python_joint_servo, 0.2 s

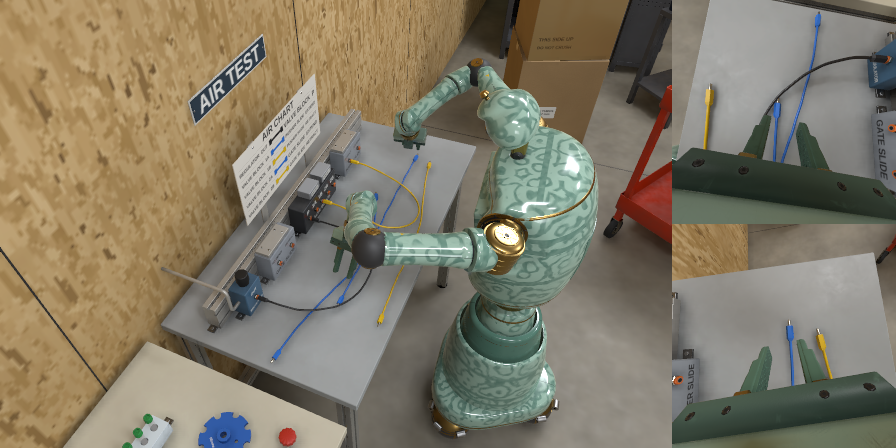R joints 110 57 -117 114 111 -119 4, 446 -385 96, 3 -50 -87, -100 -6 0, 36. L joints 111 30 -119 107 118 -116 11, 482 245 97, 11 52 -84, 98 -21 0, 36. Torso joints 309. Base. Camera 75 1181 1358, 28 -63 -72, -93 -35 -6
right.servo_j([1.920, 1.003, -2.034, 1.997, 1.938, -2.075, 0.072])
right.gripper.move(0.036)
left.servo_j([1.946, 0.530, -2.078, 1.860, 2.060, -2.016, 0.200])
left.gripper.move(0.036)
torso.move(0.309)
base.move(0.000, 0.000, 0.000)

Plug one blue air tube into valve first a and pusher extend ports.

right.servo_j([1.905, 0.994, -2.054, 1.952, 1.965, -2.064, 0.146])
left.servo_j([1.933, 0.532, -2.108, 1.822, 2.086, -2.000, 0.266])
